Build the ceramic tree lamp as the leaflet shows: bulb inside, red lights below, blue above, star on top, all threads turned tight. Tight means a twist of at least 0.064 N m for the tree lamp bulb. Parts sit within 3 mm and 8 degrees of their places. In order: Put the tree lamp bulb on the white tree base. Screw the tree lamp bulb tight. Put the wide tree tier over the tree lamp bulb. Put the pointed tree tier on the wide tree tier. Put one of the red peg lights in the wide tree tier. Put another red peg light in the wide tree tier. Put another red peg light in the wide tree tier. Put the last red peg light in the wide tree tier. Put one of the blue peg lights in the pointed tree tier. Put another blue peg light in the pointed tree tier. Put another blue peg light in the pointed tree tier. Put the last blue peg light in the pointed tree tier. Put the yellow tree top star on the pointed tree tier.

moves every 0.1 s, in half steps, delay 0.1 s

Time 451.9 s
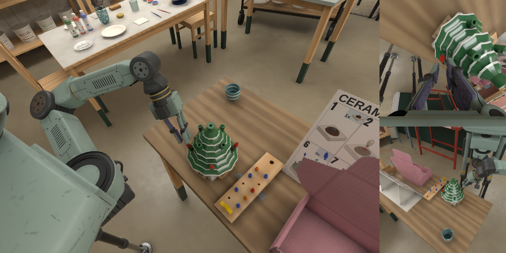C551 R483629342529589464594466492017e379602361

R531444436
R550458422
R566472421e569442527
R575490427498498501500
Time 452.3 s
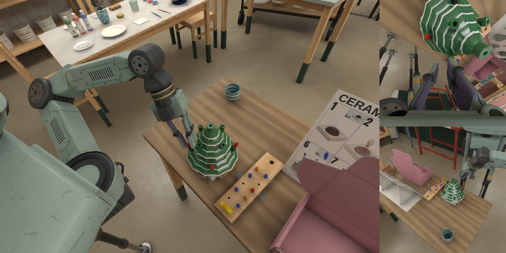C551 R490617328528589464594467492020e385591363

R583502431498496504500e600452534
R590514436497490507500e623476545
R593522444497484512500e642498551
R594532453496480515500e650514545
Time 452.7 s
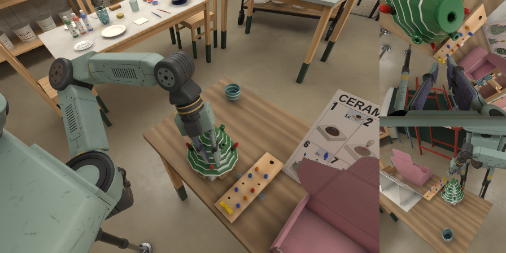C551 R507618315526590465596471497020e405582370

R593542461497480517500e644516530
R589554473499478516500e632524519
R584566484499478516500e611518507
R572576491499478516500e588510499
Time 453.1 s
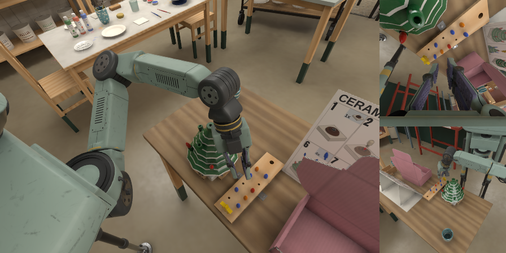C551 R523625308520592466598482509020e435584377

R551580496499478516500
R528574497499478516500
R511562502497478517500
R501540502498484514500
